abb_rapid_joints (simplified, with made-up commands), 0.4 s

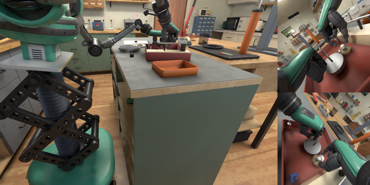R joints 106 18 -101 84 71 -51 45, 585 74 924, 3 2 -100, 85 53 3, 14, tips 15 26 124, 15 67 126, 6 44 74, -10 40 66, -22 39 60. L joints 29 21 -5 103 46 -62 -20, 611 171 896, 36 -23 -91, -77 48 -42, 0, tips 21 -44 80, 17 -50 125, 6 -44 74, -10 -40 67, -22 -39 60. Torso joints 214. Base. Camera 233 -687 1057, 21 86 -47, 97 -24 1
T_ROB_R: MoveAbsJ [105.8,17.6,-101.0,84.5,71.0,-50.9,44.8], v10, fine, tool0;
T_ROB_R: g_MoveTo 14.3;
T_ROB_R: Set_thumb [14.8,25.9,124.3];
T_ROB_R: Set_index [15.4,66.9,125.7];
T_ROB_R: Set_middle [6.2,43.6,74.4];
T_ROB_R: Set_ring [-10.0,39.9,65.6];
T_ROB_R: Set_little [-21.7,38.8,59.8];
T_ROB_L: MoveAbsJ [29.5,21.1,-5.3,103.4,46.3,-61.9,-20.2], v10, fine, tool0;
T_ROB_L: g_MoveTo 0.0;
T_ROB_L: Set_thumb [21.0,-43.7,80.3];
T_ROB_L: Set_index [16.9,-50.3,125.3];
T_ROB_L: Set_middle [6.1,-43.6,74.4];
T_ROB_L: Set_ring [-9.9,-40.3,66.6];
T_ROB_L: Set_little [-22.2,-38.9,60.1];
Set_torso [214.4];
Set_base [0.0,0.0,0.0];

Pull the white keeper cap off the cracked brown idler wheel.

T_ROB_R: MoveAbsJ [105.2,16.7,-101.2,83.7,70.4,-50.6,45.1], v10, fine, tool0;
T_ROB_R: Set_thumb [14.7,26.0,124.3];
T_ROB_R: Set_index [14.8,66.9,125.5];
T_ROB_R: Set_middle [6.1,43.1,74.1];
T_ROB_R: Set_ring [-10.1,39.9,65.6];
T_ROB_R: Set_little [-21.4,38.8,60.0];
T_ROB_L: MoveAbsJ [29.4,21.1,-5.8,101.9,46.0,-61.8,-20.7], v30, fine, tool0;
T_ROB_L: Set_thumb [21.0,-43.8,80.1];
T_ROB_L: Set_index [17.8,-41.3,122.3];
T_ROB_L: Set_middle [5.8,-44.4,74.4];
T_ROB_L: Set_ring [-9.9,-40.3,66.5];
T_ROB_L: Set_little [-22.2,-38.9,60.0];
